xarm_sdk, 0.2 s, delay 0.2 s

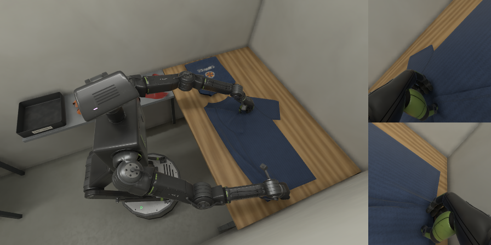R 700 -321 22, -5 0 -100, 100 2 -5, 30, tips 15 24 124, 21 69 125, 4 69 125, -12 70 122, -28 71 109. L 723 186 26, -5 1 -100, -100 1 5, 30, tips 15 -24 124, 21 -69 125, 4 -69 125, -12 -70 122, -28 -72 110. Base. Camera 219 -464 1042, 9 53 -84, 99 -17 -1
right.set_servo_cartesian([700.3, -321.0, 22.5, -176.9, 0.0, 91.2])
right.set_gripper_position(266)
right.move_thumb(15.1, 24.0, 124.3)
right.move_index(20.9, 69.1, 125.2)
right.move_middle(4.0, 69.1, 124.8)
right.move_ring(-12.4, 69.9, 121.5)
right.move_little(-27.8, 71.5, 109.0)
left.set_servo_cartesian([722.9, 186.2, 26.0, 177.0, 0.6, -90.5])
left.set_gripper_position(264)
left.move_thumb(15.1, -24.1, 124.2)
left.move_index(21.2, -69.2, 124.9)
left.move_middle(4.4, -68.7, 125.1)
left.move_ring(-12.4, -69.9, 122.0)
left.move_little(-27.6, -71.8, 109.5)
base.move(0.0, 0.0, 0.0)

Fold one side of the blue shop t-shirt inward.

right.set_servo_cartesian([697.1, -321.5, 20.7, -178.4, -0.2, 91.2])
right.set_gripper_position(269)
right.move_thumb(15.1, 23.7, 124.2)
right.move_index(20.8, 69.9, 125.7)
right.move_middle(4.0, 69.2, 124.8)
right.move_little(-27.4, 71.1, 109.5)
left.set_servo_cartesian([726.7, 184.2, 40.4, 179.2, 0.5, -90.5])
left.set_gripper_position(266)
left.move_thumb(15.0, -23.6, 124.0)
left.move_index(21.2, -69.4, 125.0)
left.move_middle(4.4, -68.9, 125.2)
left.move_little(-28.1, -71.5, 109.2)
base.move(0.1, 0.0, 0.0)
